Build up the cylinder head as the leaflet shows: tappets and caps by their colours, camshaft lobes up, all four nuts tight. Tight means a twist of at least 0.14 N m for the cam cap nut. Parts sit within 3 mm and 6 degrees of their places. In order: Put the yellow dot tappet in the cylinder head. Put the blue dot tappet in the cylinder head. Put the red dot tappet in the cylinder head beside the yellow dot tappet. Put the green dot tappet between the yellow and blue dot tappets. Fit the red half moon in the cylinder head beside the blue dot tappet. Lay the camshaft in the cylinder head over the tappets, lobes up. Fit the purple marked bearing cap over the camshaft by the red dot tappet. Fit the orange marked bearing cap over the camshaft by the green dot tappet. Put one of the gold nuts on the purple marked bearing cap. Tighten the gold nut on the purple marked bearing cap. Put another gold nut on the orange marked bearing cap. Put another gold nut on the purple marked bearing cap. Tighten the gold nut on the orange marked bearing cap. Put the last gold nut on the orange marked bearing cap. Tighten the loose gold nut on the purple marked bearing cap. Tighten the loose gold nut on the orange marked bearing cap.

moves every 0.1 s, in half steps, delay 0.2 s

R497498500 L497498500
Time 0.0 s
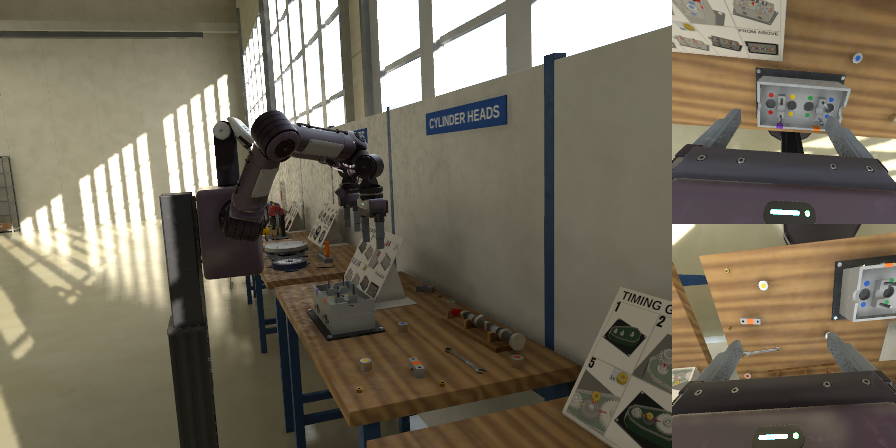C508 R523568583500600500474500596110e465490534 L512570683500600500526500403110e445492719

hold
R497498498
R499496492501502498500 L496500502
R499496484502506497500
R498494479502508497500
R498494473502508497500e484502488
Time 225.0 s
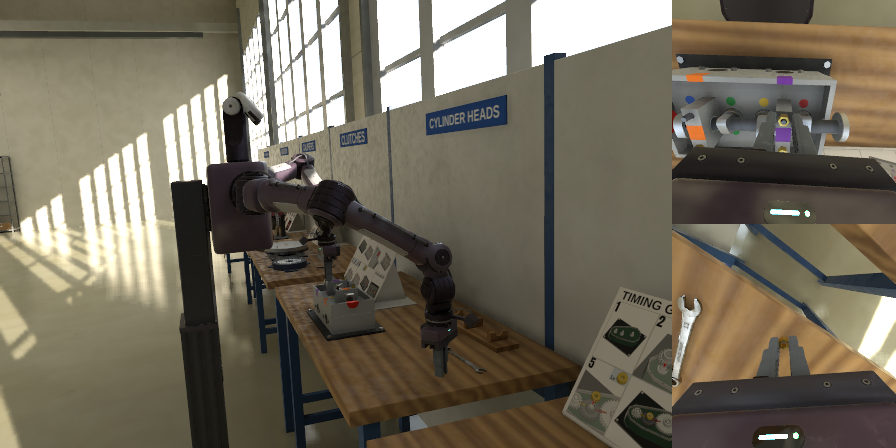C508 R558643533500600500441500420012e495531527 L487615677500600500460500592020e464513739

L499500502500396500500
L497500500500396500500
L497498500500394500500e499514504
L499498502501396498500
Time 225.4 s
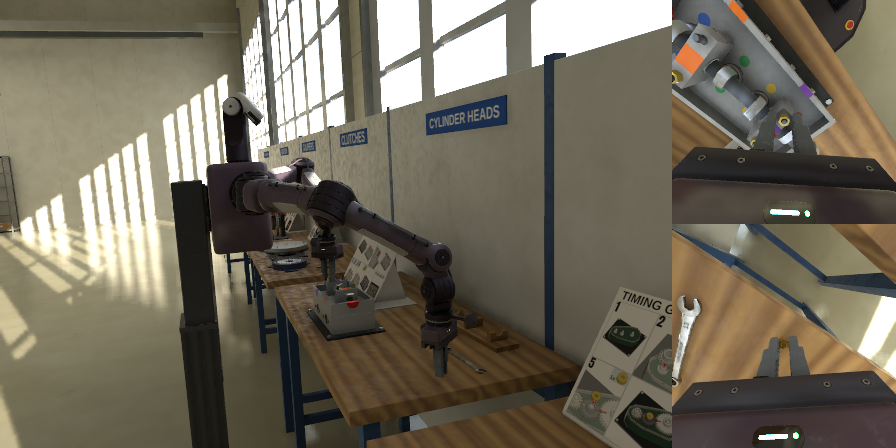C508 R558643533500600500441500420012e495531527 L487615677499600500406500535020e464517740

L497500500501396498500e503500500
L496500502500396500500e502490497
L497498500500396500500
L497498500500396500500e500512503
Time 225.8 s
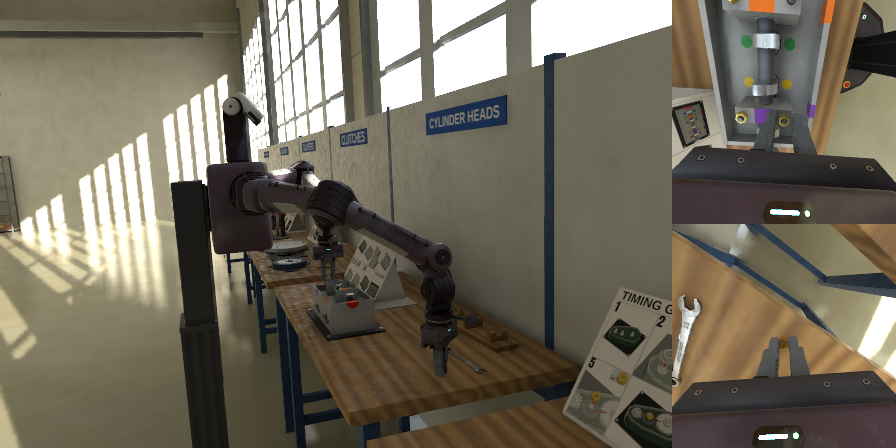C508 R558643533500600500441500420012e495531527 L487615677500600500406500466020e464518741

L498500503500402500480e502492497
L498500503500436500500
L497498500500474500500
Le502496497
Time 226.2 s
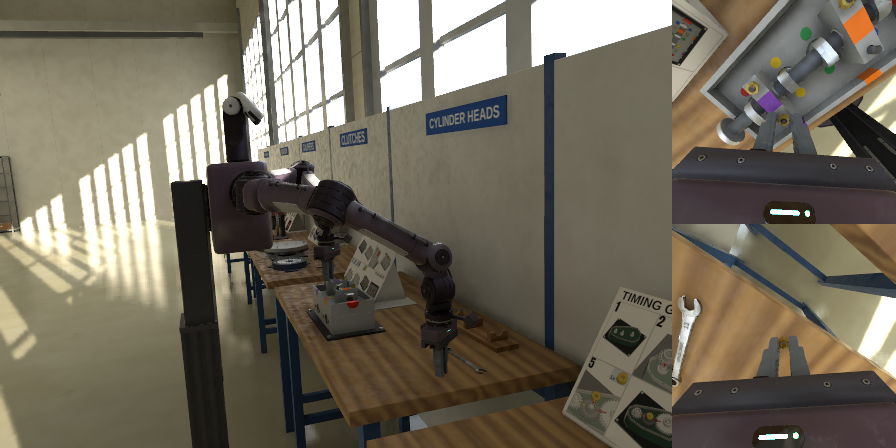C508 R558643534500600500441500420012e495531527 L487615677500600500462500407020e464517740

hold
hold
hold
hold
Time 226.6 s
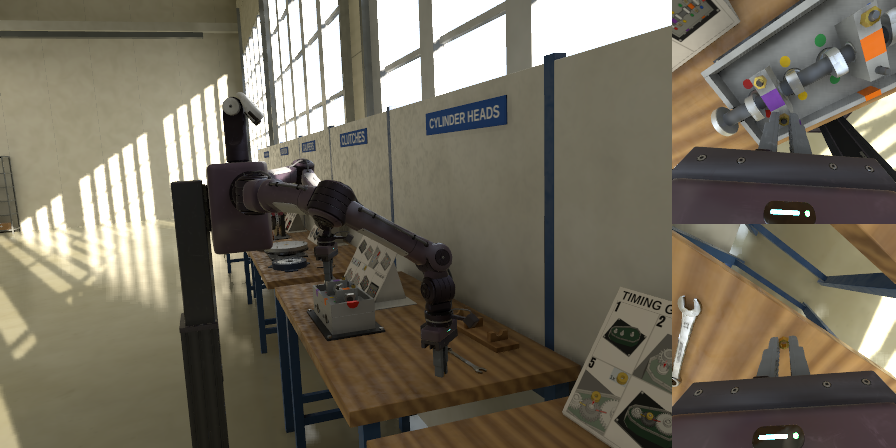C508 R558643533500600500441500420012e495531527 L487615677500600500468500405012e464517740

L497500500498544499500
L497500500498588499500e502486494
L497500500500604500500
L497500500500606500500
L497500500500604500500e504480491
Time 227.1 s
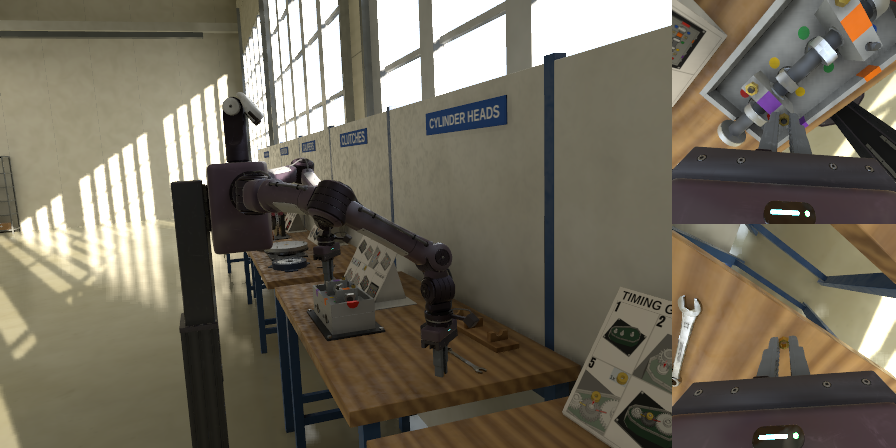C508 R558643534501600500441500420012e495531527 L487615677500600499439500421012e464515740

L497500500500604500500
L497500500500606500500
L497500500500606500500e504482491
L497500500500604500500
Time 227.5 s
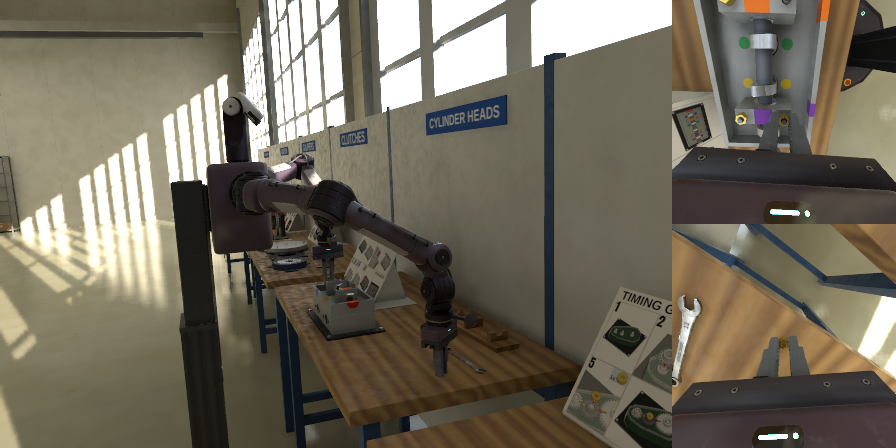C508 R558643533501600500441500420012e495531527 L487615677500600500400500499012e465510738

L497500500500604500500e504478488
L496500502500606500500
L496500502500606500500
L496500502500606500500e505478484
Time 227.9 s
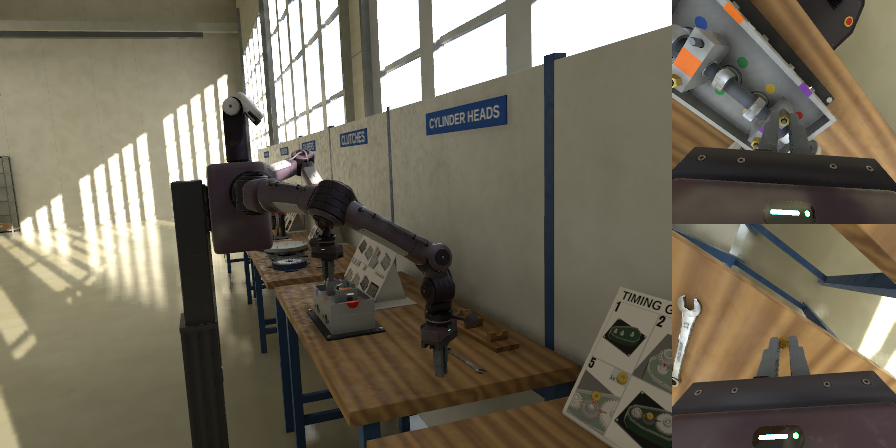C508 R558643534500600500441500420012e495531527 L487615677500600500430500572012e465506735

L496500502500604500500
L496500502500604500500
L496500502500606500500e504480481
L496500502502606501500
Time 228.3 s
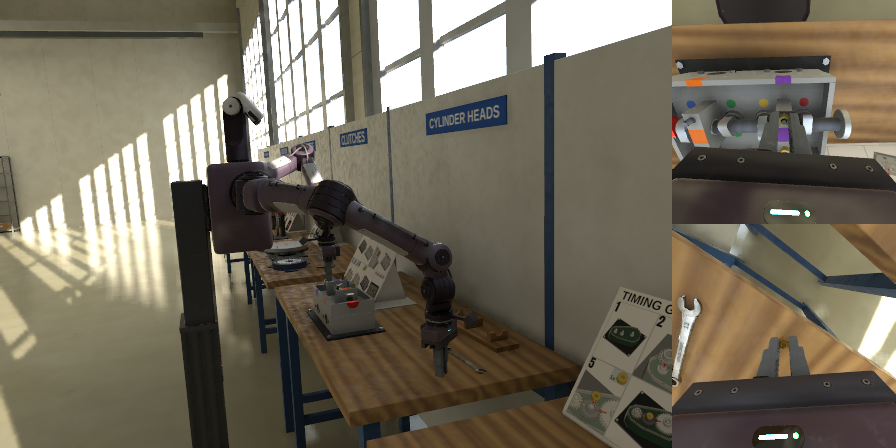C508 R558643533500600500441500420012e495531527 L487615677500600500503500600012e466501733

L496500502502604501500e504496491
L496500502499604502500
L496500502499606502500e503504500
L496500502500606500500e504506501
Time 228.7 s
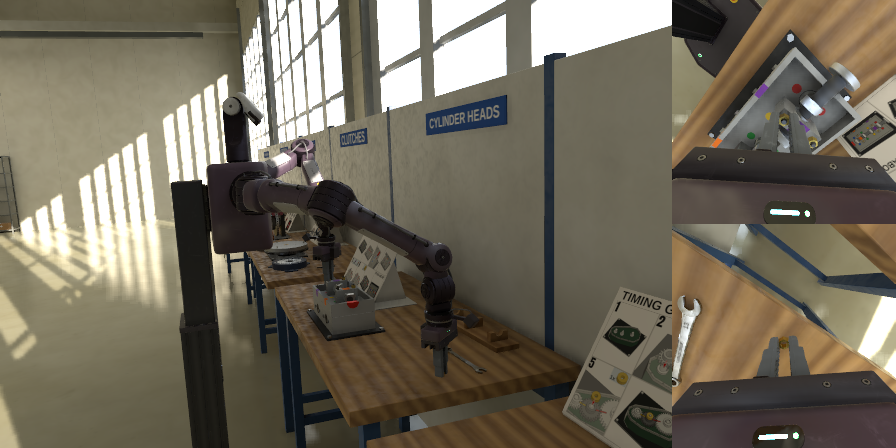C508 R558643533500600500441500420012e495531527 L487615677500600501568500574012e466498730

L498500503500604500500
L498500503500604500500e501502498
L498500503500606500500e501504498
L498500503502606501500
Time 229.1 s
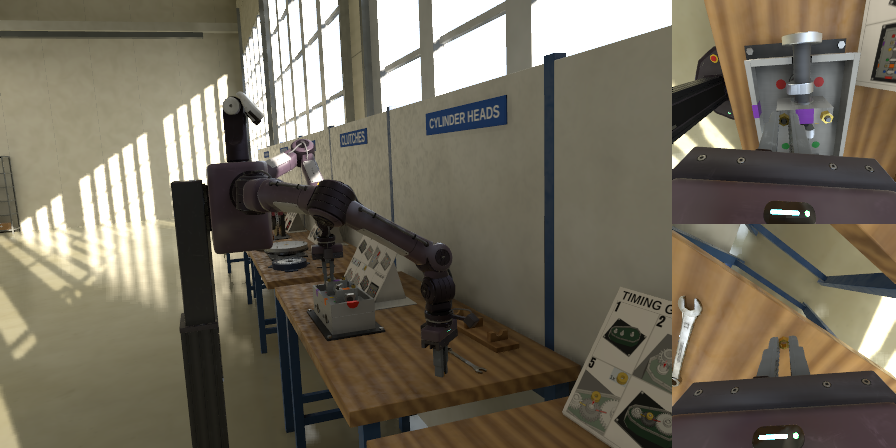C508 R558643533500600500441500420012e495531527 L487615677500600500600500502012e466498730

L498500503502598501510
L498500503500560500508
hold
hold
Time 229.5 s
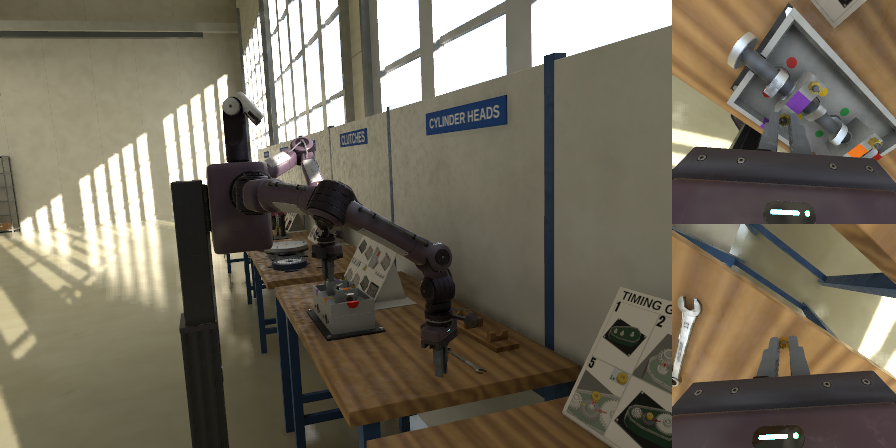C508 R558643533501600500441500420012e495531527 L487615677500600500572500431012e466496729

hold
hold
L498498499500492500500
L498498499500456500500
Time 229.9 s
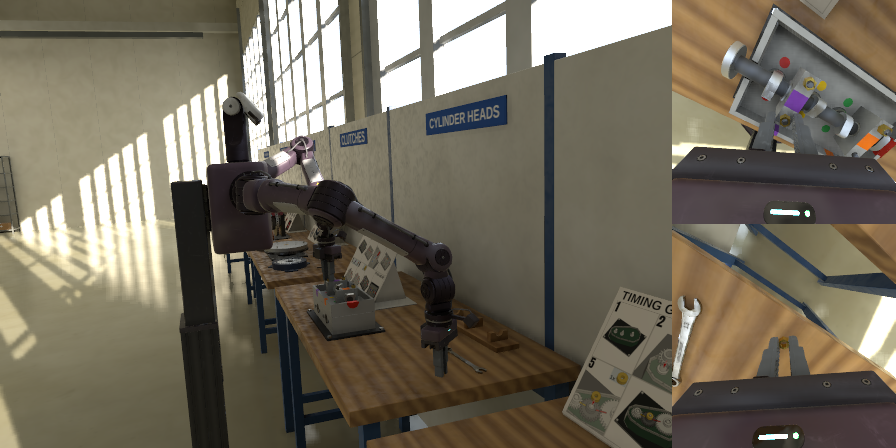C508 R558643534500600500441500420012e495531527 L487615677500600500566500425020e466496729

L497498500500416500500
L496500502500398500500
L498500503501396498500
L497500500501396498500e503520510
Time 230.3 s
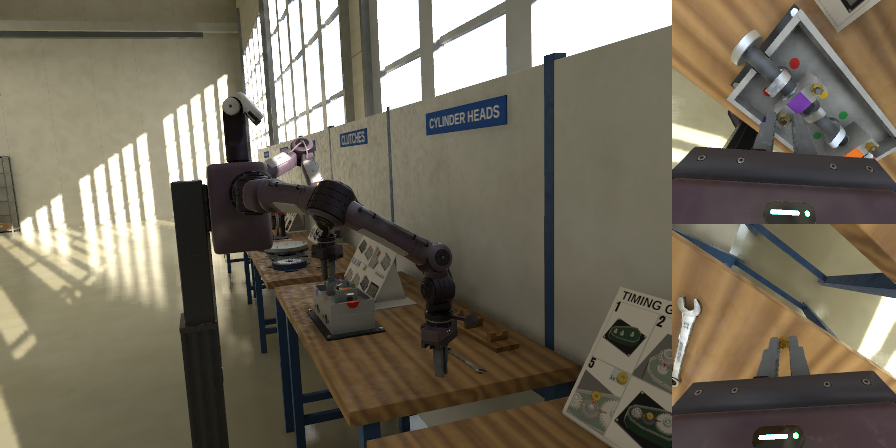C508 R558643533500600500441500420012e495531527 L487615677500600500591500459020e466500731

L498498499498396499500
L497498500500396500500
L496500502500396500500
L497500500501396498500e501518508
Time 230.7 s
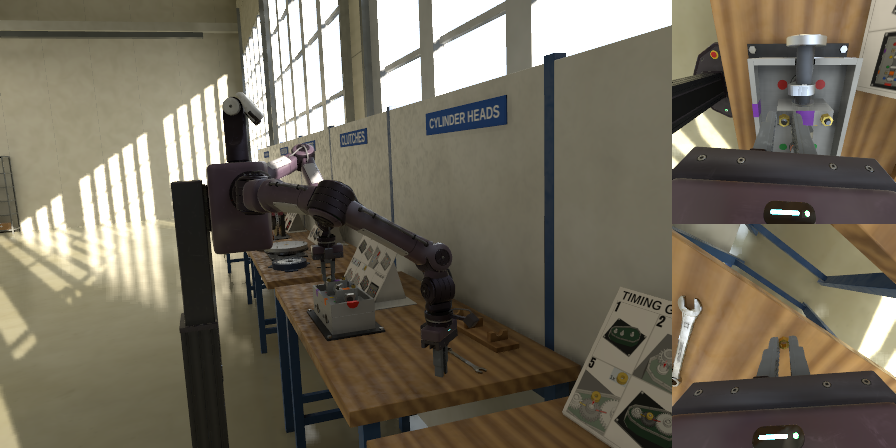C508 R558643533500600500441500420012e495531527 L487615677500600500596500528020e466503734

L497500500501396498500
L499498502500396500500
L496500502500396500500e498520509
L496500502501396498500
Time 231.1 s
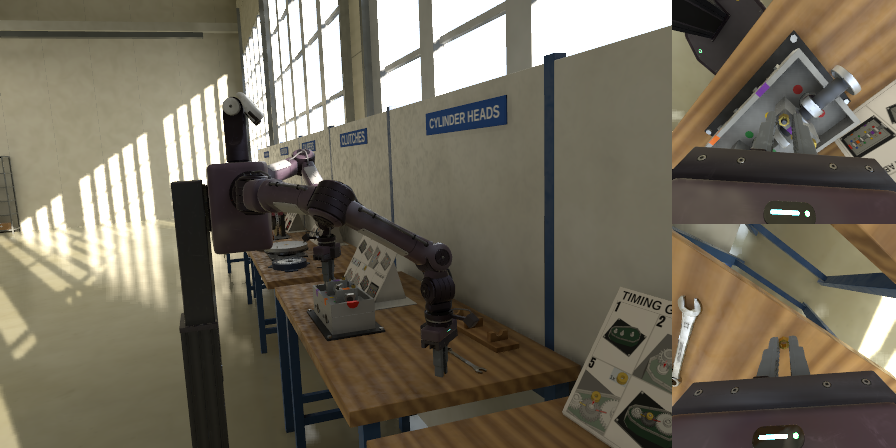C508 R558643533500600500441500420012e495531527 L487615677499600500538500592020e465509737

L497498500500396497500
L499498502500396500500e498518509
L499500502500396500500
L497500500500394500500
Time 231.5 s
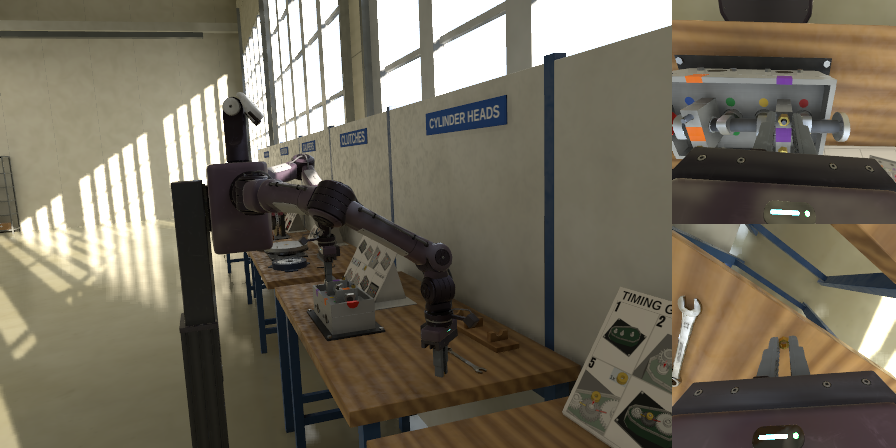C508 R558643533500600500441500420012e495531527 L487615677500600500470500595020e464513739

L497500500500394500500e499516504
L499500502501396498500
L497498500501396498500
L496498502500396500500e498514506
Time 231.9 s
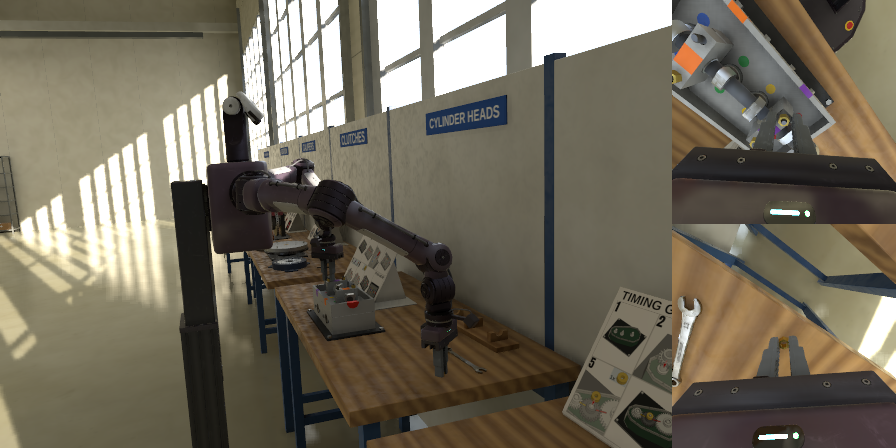C508 R558643534500600500441500420012e495531527 L487615677500600500406500535020e464517740

L496500502500396500500e502492497
L497500500500396500500e504490495
L497498500500396500500
L499498502500396500500e502500497
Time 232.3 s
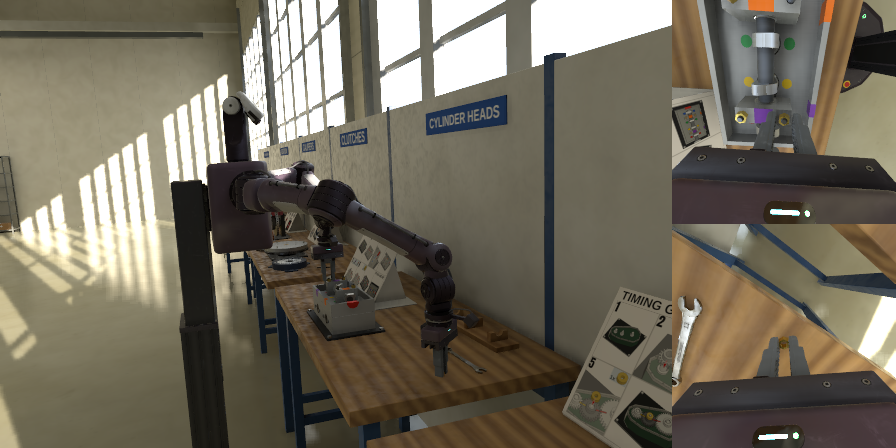C508 R558643534501600500441500420012e495531527 L487615677500600500406500467020e464518741

L499500502500402500480e505488494
L499500502501436498500
L496500502501474498500
L496498502498492499500
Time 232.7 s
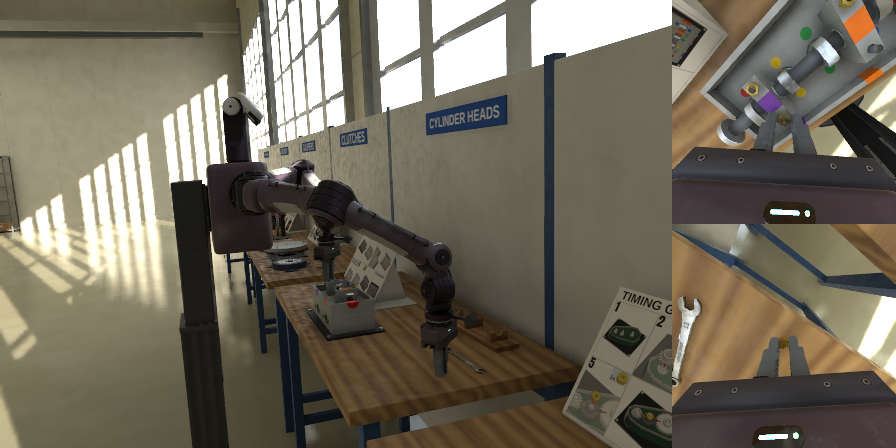C508 R558643533500600500441500420012e495531527 L487615677500600500456500410020e464517740

hold
hold
hold
hold
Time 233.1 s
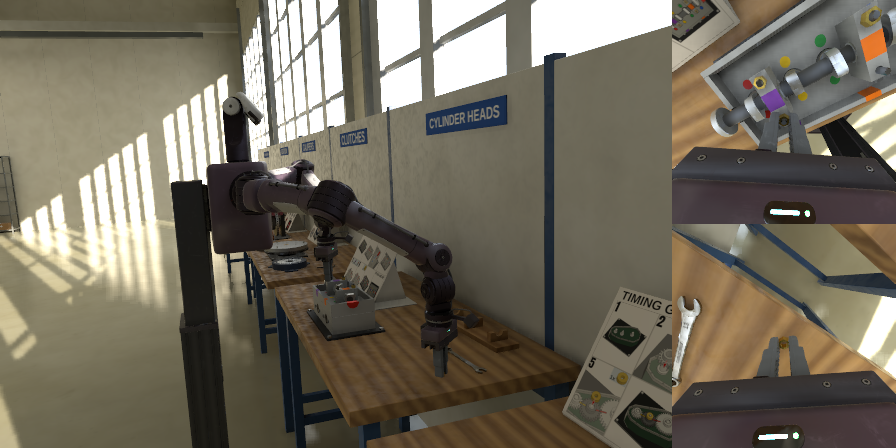C508 R558643533500600500441500420012e495531527 L487615677501600500468500405012e464518741

L497498500500546500500
L497498500500592500500e506484489
L497498500500606500500
L497498500500606500500
L497498500500606500500e506480489
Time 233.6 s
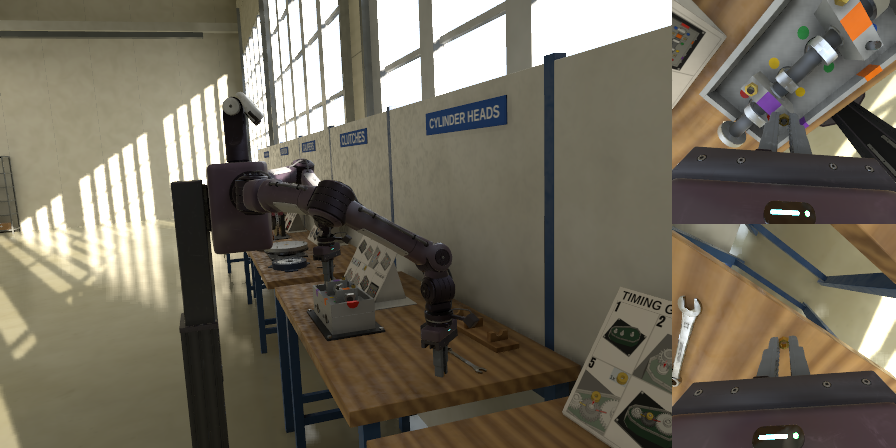C508 R558643534500600500441500420012e495531527 L487615677500600500438500422012e464516740

L497498500500608500500
L497498500500608500500
L497498500500608500500e505478486
L497498500500606500500
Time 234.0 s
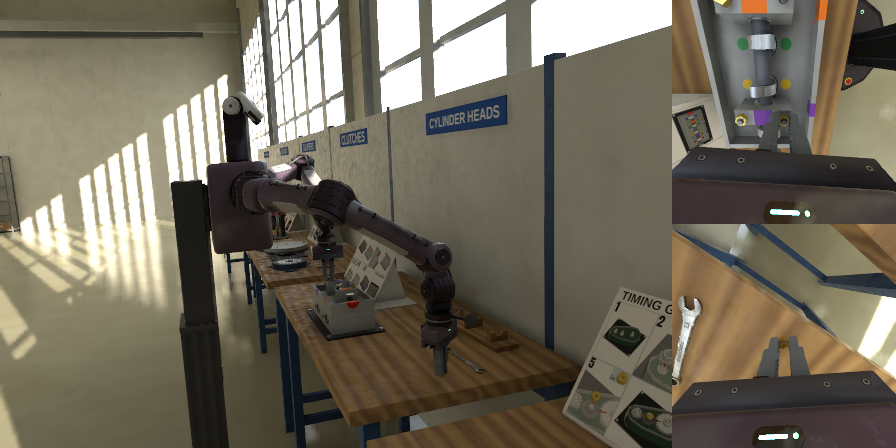C508 R558643534500600500441500420012e496531527 L487615677500600499400500502012e465511738

L496498502500606500500
L496498502500606500500e504478485
L496498502500608500500
L496498502500608500500
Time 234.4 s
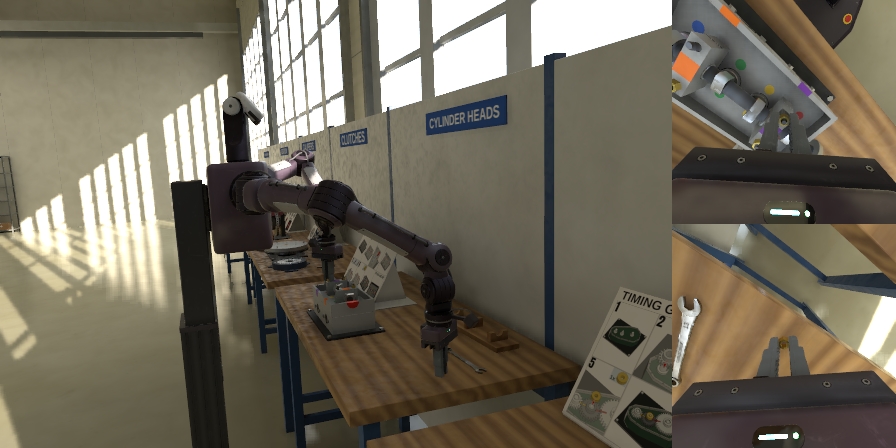C508 R558643533500600500441500420012e495531527 L487615677500600500433500574012e465506735

L496498502500606500500e506478482
L496498502500606500500
L496498502500606500500
L496498502500606500500e504476478
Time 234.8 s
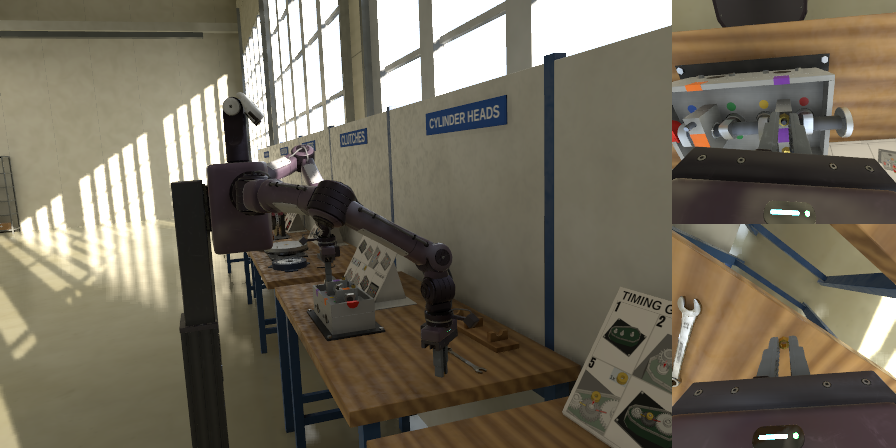C508 R558643533500600500441500420012e495531527 L487615677500600500509500600012e466501732

L496498502500608500500e503492490
L496498502500608500500
L496498502500606500500e503498492
L496498502502606501500e504506498
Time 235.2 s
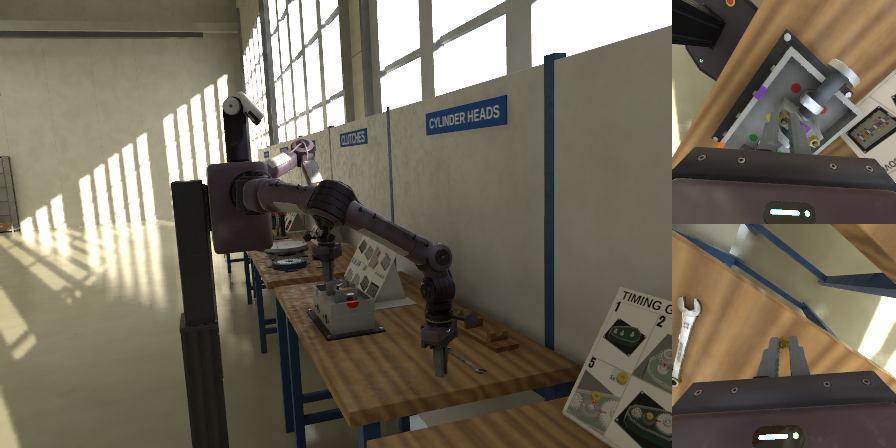C508 R558643533500600500441500420012e495531527 L487615677500600500572500569012e466499731

L498498503502608501500
L498498503499608502500e500508503
L498498503500600500500
L498498503500562500500
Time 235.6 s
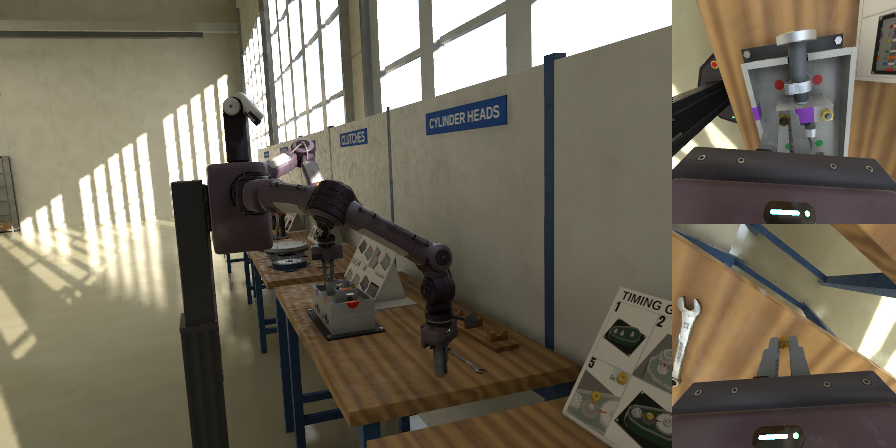C508 R558643533500600500441500420012e495531527 L487615677500600501599500484012e466499731

hold
hold
hold
L497498500500502500510
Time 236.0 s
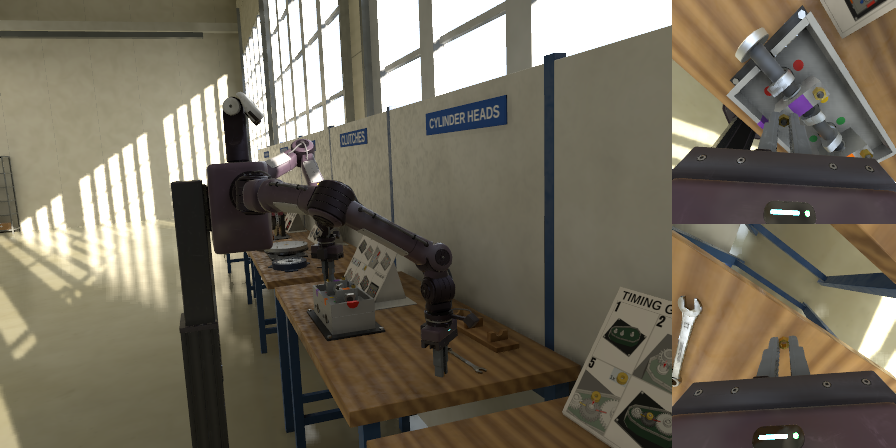C508 R558643533500600500441500420012e495531527 L487615677500600500586500450012e466498730

L497498500500502500509
hold
hold
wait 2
R493494510500496500500 L498492503
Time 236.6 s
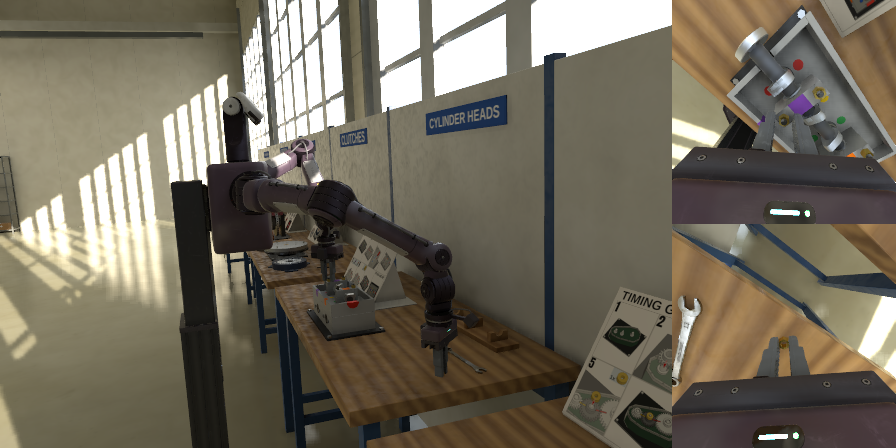C508 R558643533501600500441500420012e495531527 L487615677500600500586500449021e466498730

R485490526500490500500 L498476503
R474482545500482500500 L496466515
R463478562500472500500 L492466537
R457472578500460500500 L491470558500498500500e451494548
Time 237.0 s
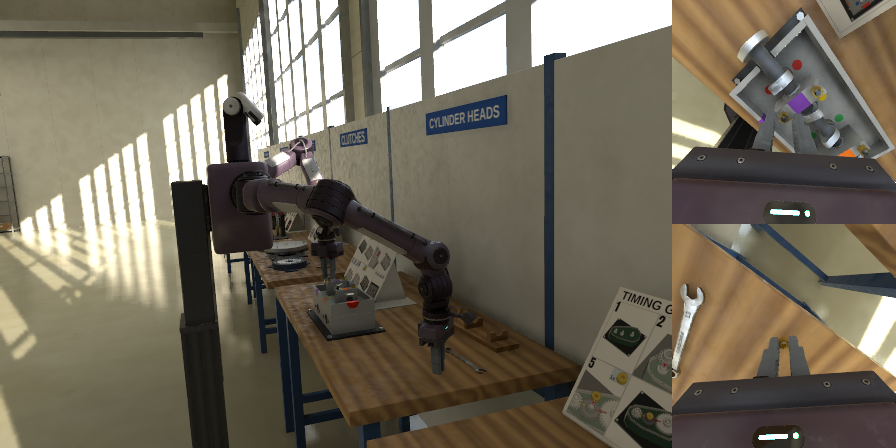C508 R555641539500600500447500415012e494529525 L487611678500600500586500449021e463495732

R449468594500448500500 L492474571e442516564
R443466602499434502500 L492480571e442530564
R442466604499418502500 L495486564e450526550
R445466601502408501500 L496490549e464516531
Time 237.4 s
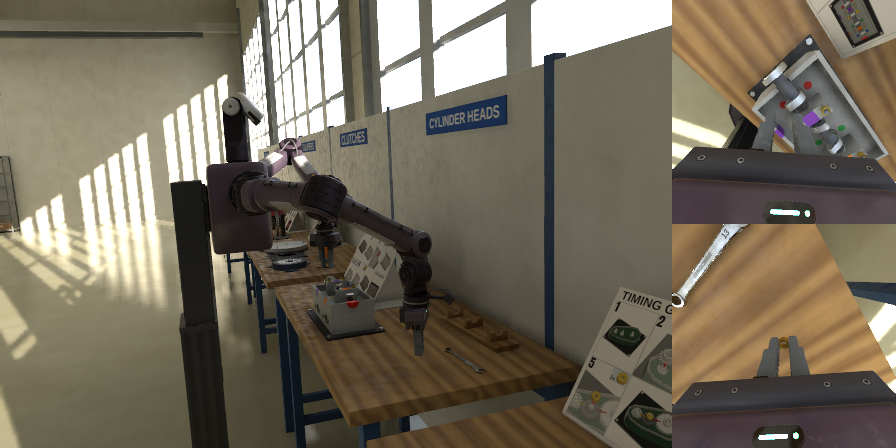C508 R544635558501600500484500401012e491526523 L486605692500600500586500449021e450498745

R447468595502404501500e516496515 L495494534e476512519
R451472588502400501500 L496496519e486510512
R452472584500398500500 L498498509
R454472581500400500500
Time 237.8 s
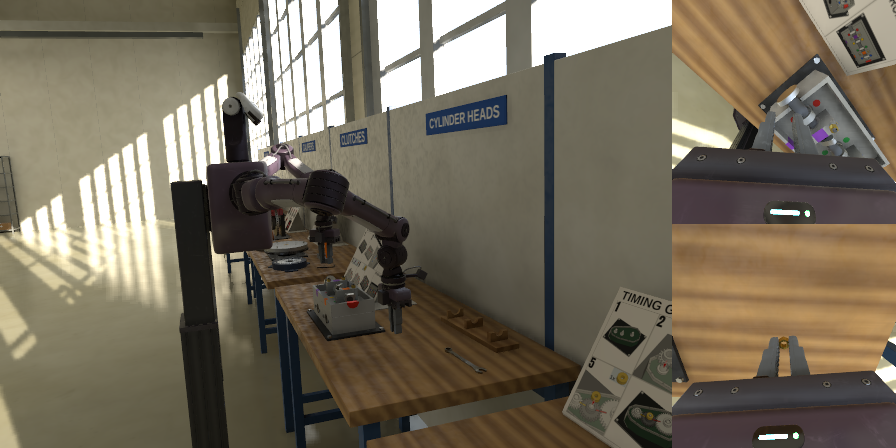C508 R533628579500600500555500417012e494524526 L485604700500600500586500449021e443501751

R457474580500400500500
R456474582500398500500
R454472581499400502500e542476557
R451470586499400502500e544472565
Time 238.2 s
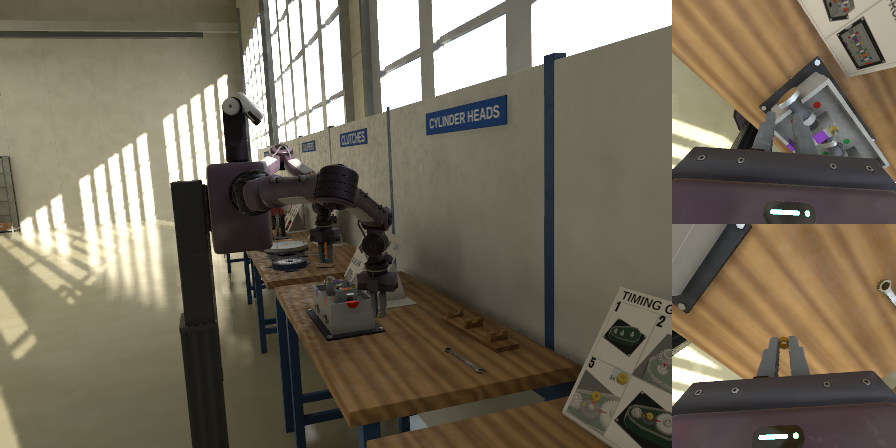C508 R523622597501600500598500480012e501521534 L485604700500600500586500449021e443501751

R449468592502400501500e541474576
R446468599502404501500e541474586 L497498500
R443466602500410500500e538464603
R443468602500422500500e530464610
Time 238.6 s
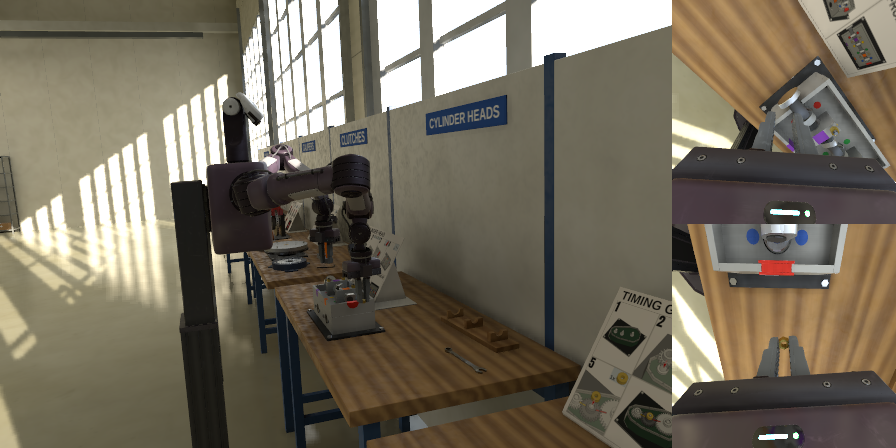C508 R514616614500600500589500545012e508517545 L485604700500600500586500449021e443501751

R445472596500438500500e520474607
R451478586500452500500
R459486572502464501500
R469496552502474501500
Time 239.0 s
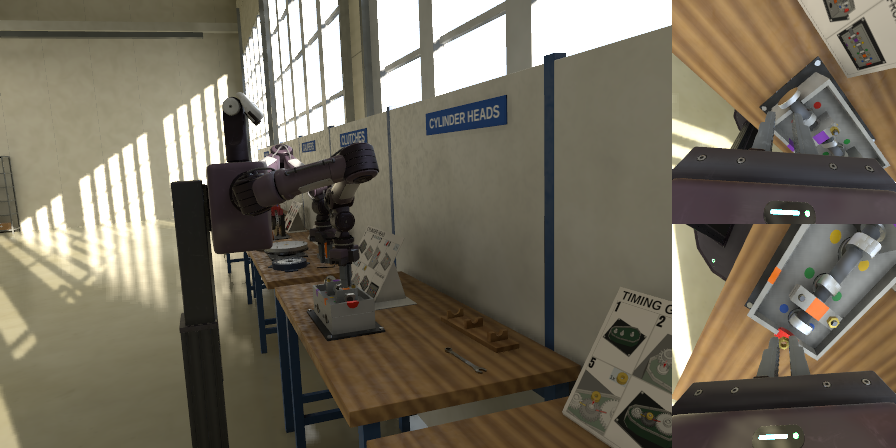C508 R501610636500600500552500586012e514509569 L485604701500600500586500449021e443501751

R482506531502484501500 L498498496
R489508514502492501500
R495504504
hold
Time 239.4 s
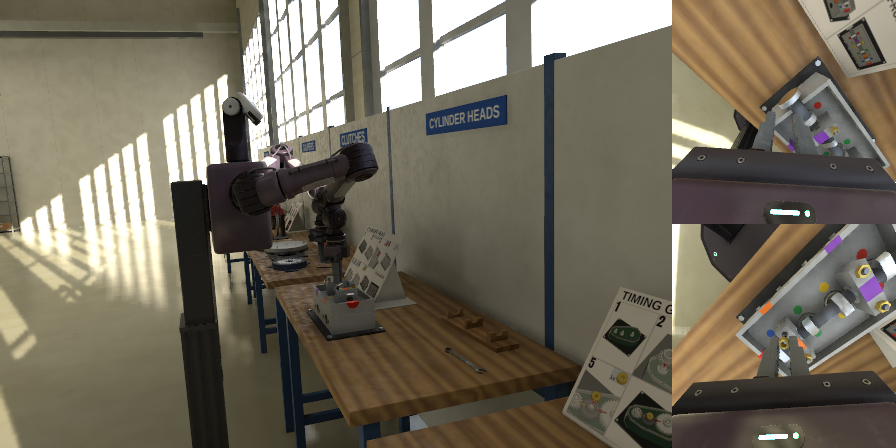C508 R495610647499600500535500594012e515509583 L485604701500600500586500449021e443501751

hold
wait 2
R500500497
R502500494 L501498496
hold
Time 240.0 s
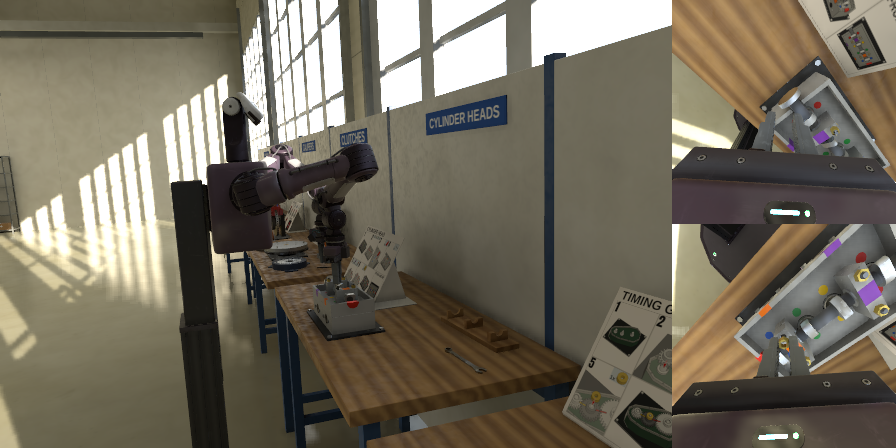C508 R495610647499600500535500594012e515509583 L485604700500600500586500449021e443501751

hold
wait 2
R497500498
R498502496
R500504497500500497500
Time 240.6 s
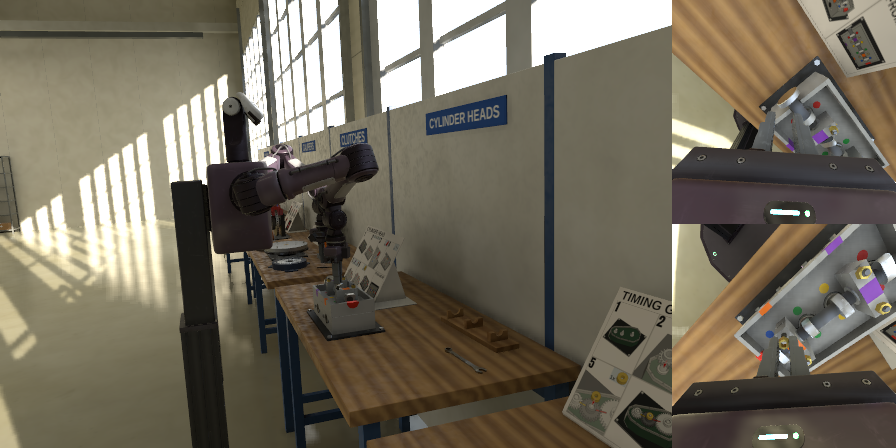C508 R496610647499600500535500594012e515509583 L485604700500600500586500449021e443501750

R500506497
R498506499500500500500
R497506498
R497506498
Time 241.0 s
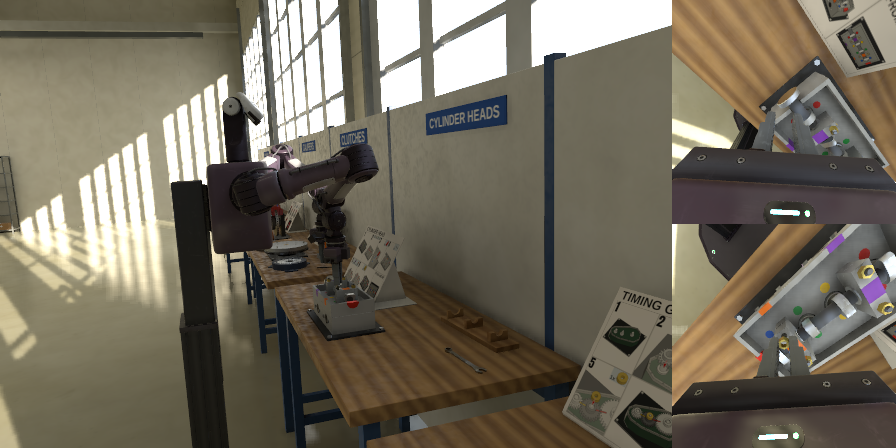C508 R496612646500600500535500594012e515510583 L485604700500600500586500449021e443501750

R497506498
R500508497
R500508497
R498506499
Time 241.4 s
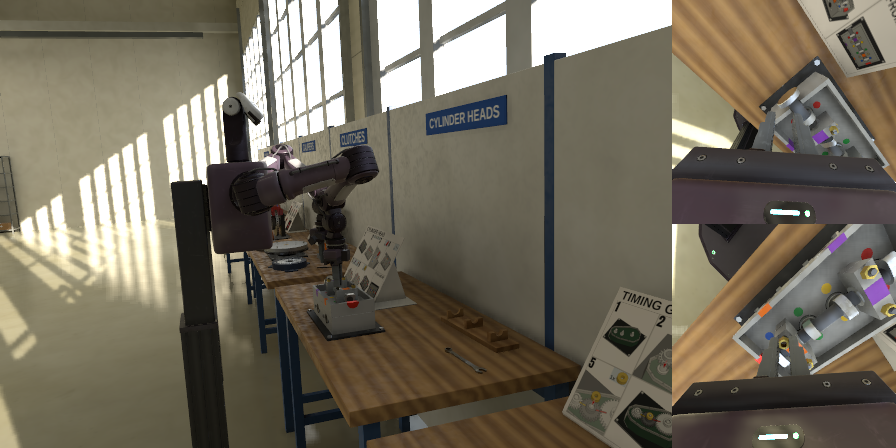C508 R495613647500600500535500594012e515511584 L485604700500600500586500449021e443501750

hold
hold
R498502496500544500500
R498502496500586500500
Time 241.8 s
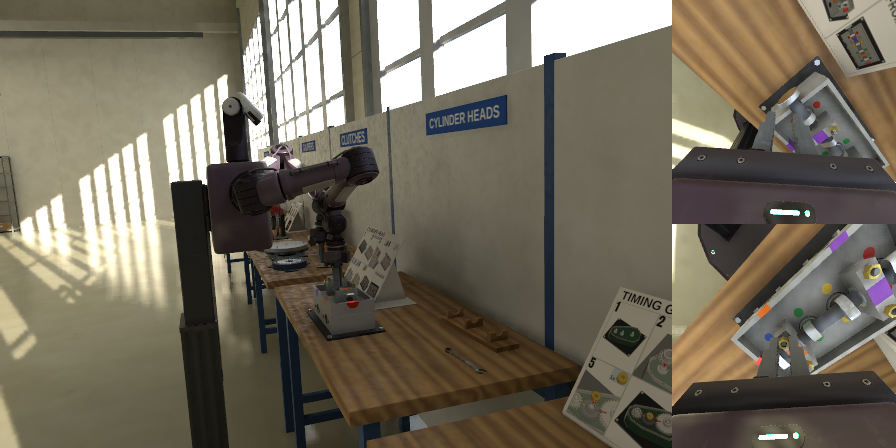C508 R496614647500600500535500594012e516511584 L485604700500600500586500449021e443501750

R498502496500600500500
R500502497500602500500e502518497
R500502497500604500500e499502504
R500502497501604498500e500500500
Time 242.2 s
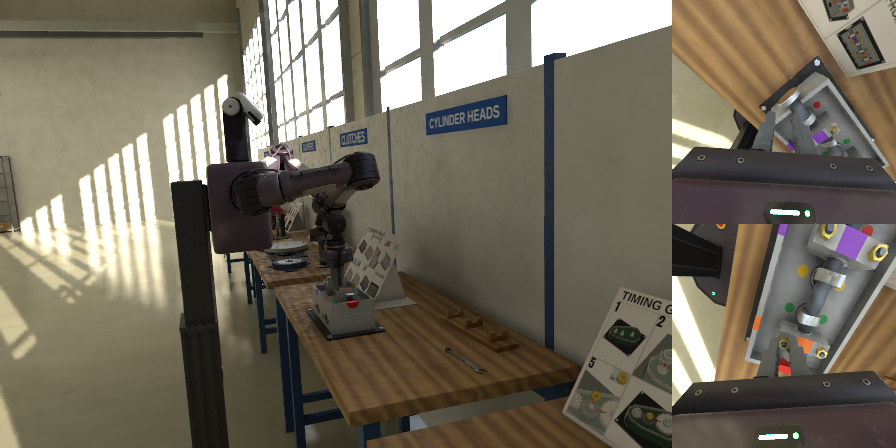C508 R496614646500600500587500549012e516516583 L485604700500600500586500449021e443501750

R500502497501604498500
R500502497500604500500e499502504
R501502498500602500500e499494504
R501502498500602500500
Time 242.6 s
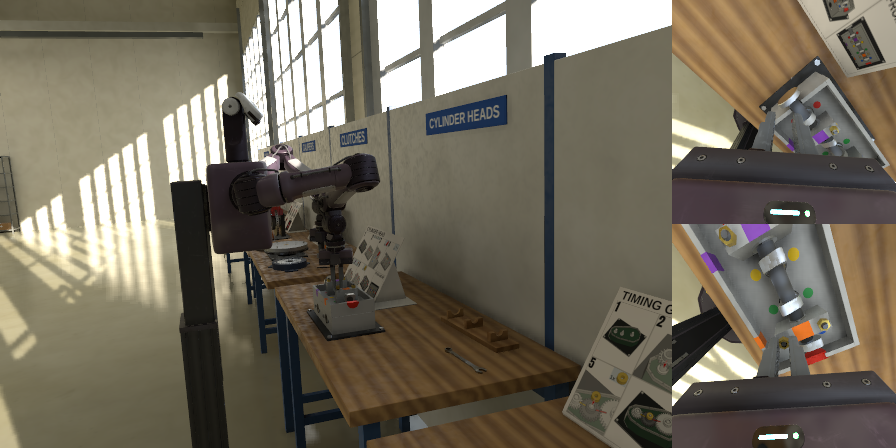C508 R495614646500600500598500482012e517516582 L485604700500600500586500449021e443501750

R501502498501604498500e501510498
R501502498501604498500e500496500
R502502497500602500500
R502502497500602500500e498500506
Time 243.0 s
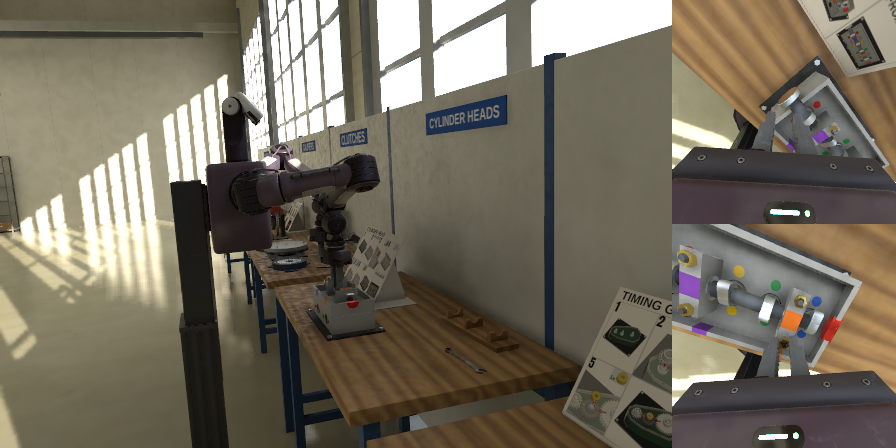C508 R495614647500600500549501413012e516516582 L485604700500600500586500449021e443501750

R502502497498604499500e500492503
R502502497498604499500
R502502497498604499500e500500503
R502502497500604500500e500494500
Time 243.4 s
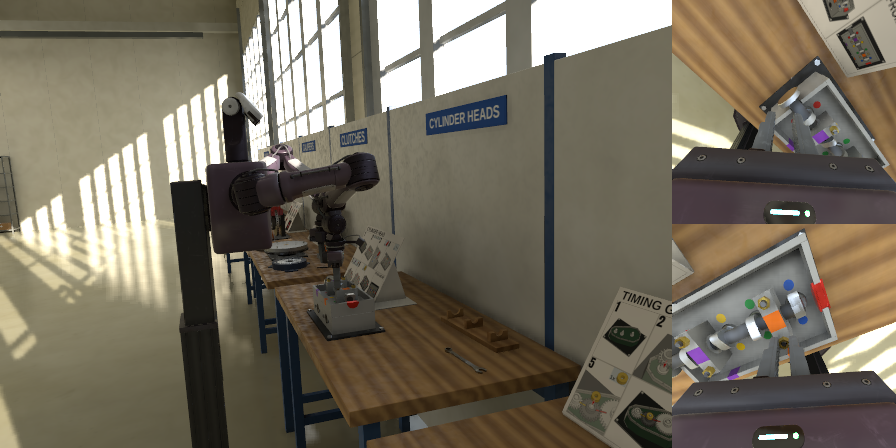C508 R495614647500600500483500401012e516516583 L485604700500600500586500449021e443501750

R502502494500602500500e501504496
R502502494498602499500e499496504
R502502494498604499500
R502502494500604500500e500510500
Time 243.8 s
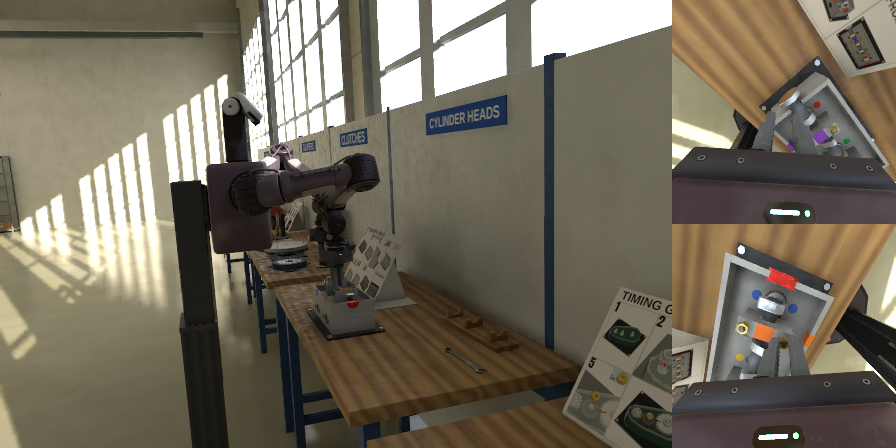C508 R495614647500600500414500449012e516515583 L485604700500600500586500449021e443501750

R502502494500604500500e500496500
R500502493498602499500
R499502494498602499500e504516495
R499502494500596500510
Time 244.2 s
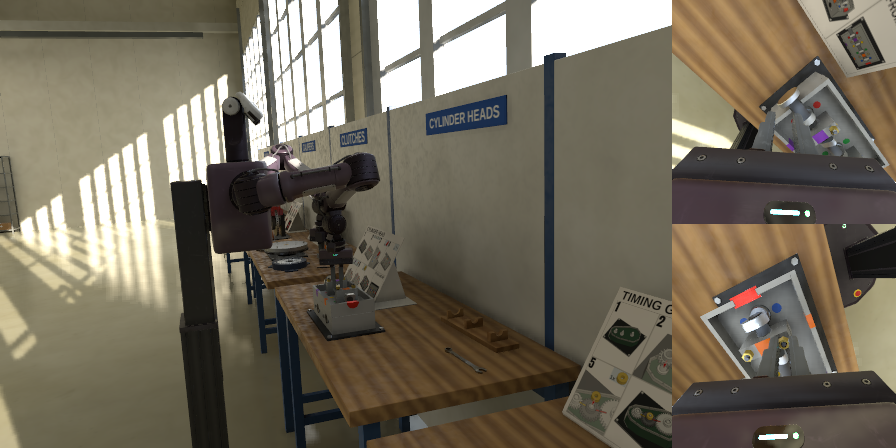C508 R495614647500600500403500525012e517516583 L485604700500600500586500449021e443500750

R499502494500560500508
R499502494500522500500
hold
hold
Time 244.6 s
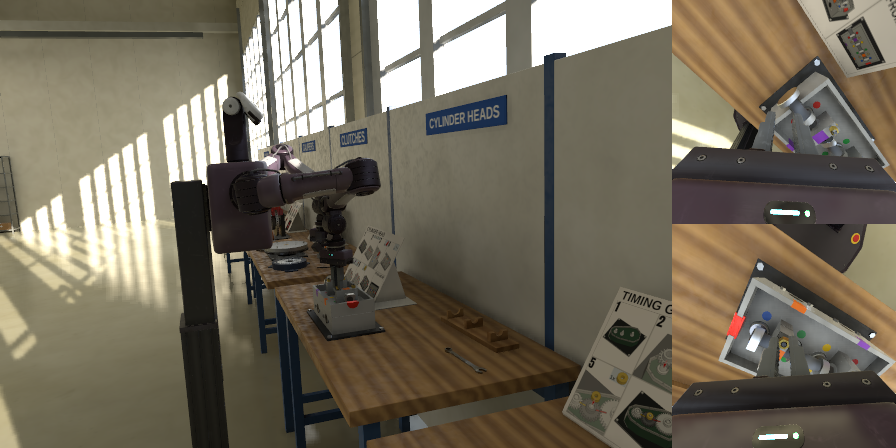C508 R496614647500600500424500565012e517519582 L485604700500600500586500449021e443500750

hold
R498498499500492500500
R498498499500456500500e498486506
R497498498500416500500
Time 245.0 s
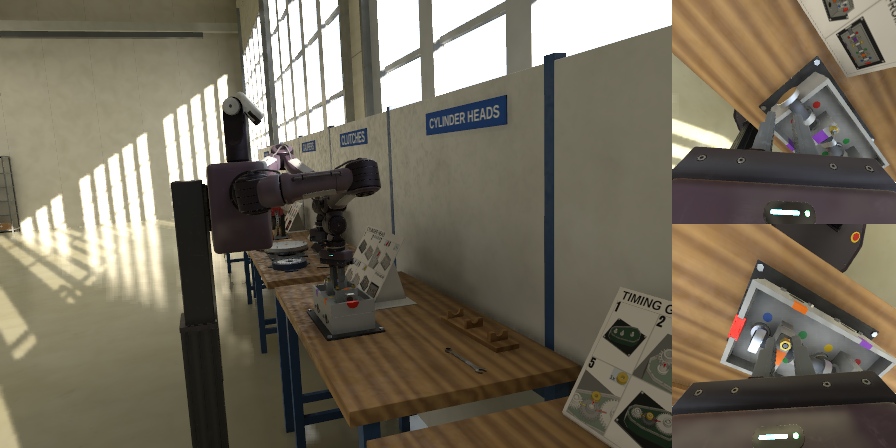C508 R496615647500600500423500564020e517519582 L485604700500600500586500449021e443500750

R497498498500398500500
R500498497500396500500e496476509
R500500497500396500500
R498500499500396500500
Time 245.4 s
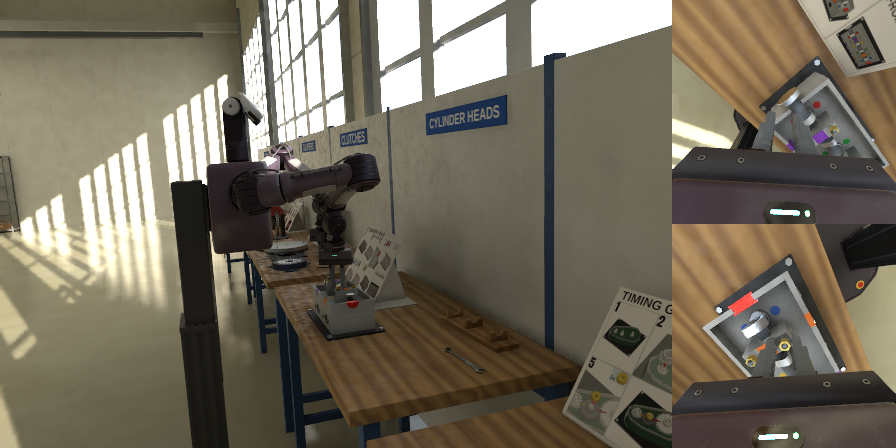C508 R496615646500600500400500508020e516516583 L485604700500600500586500449021e443501750

R498498499500396500500e494474511
R498498499500396500500
R498498499501396498500
R498500496500396500500e493474510
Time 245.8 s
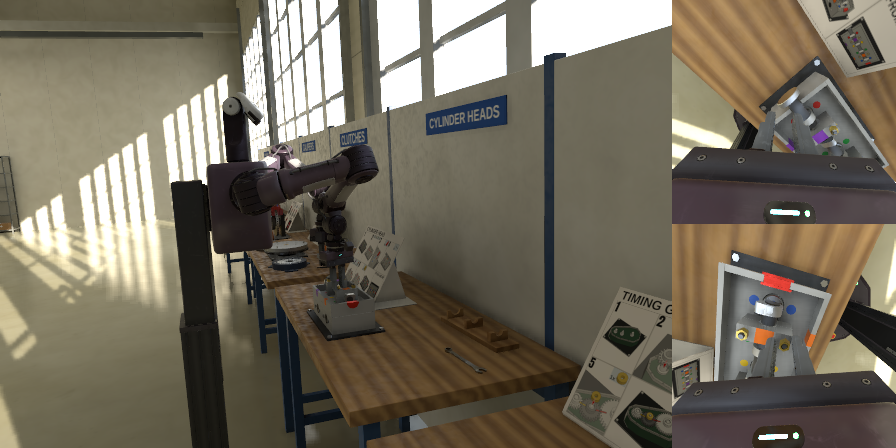C508 R496615647500600500432500427020e515509586 L485604700500600500586500449021e443501750

R498500496500396500500
R498498499500396500500
R498498499500396500500e490472513
R500498497500396500500
